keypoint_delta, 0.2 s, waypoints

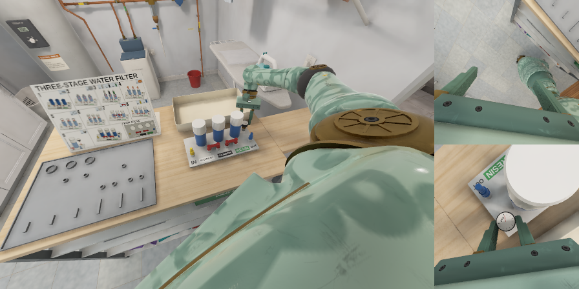R 141 511 539, -7 91 -41, -99 -1 15, 34. L -527 242 -196, 0 100 0, 73 0 69, 110. Base. Head -43 52. Camera 576, 0 79 61, 100 0 0

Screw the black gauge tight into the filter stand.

R517499495456500497484501522 L500500500 B500500500 E500500
